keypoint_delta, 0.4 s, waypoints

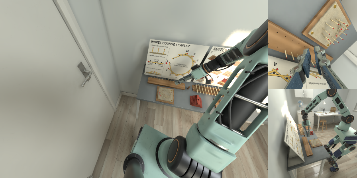R 342 550 420, -52 85 11, -65 -30 -70, 13. Camera 649, 0 84 54, 100 0 0

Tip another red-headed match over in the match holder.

R560532542452463524475480497
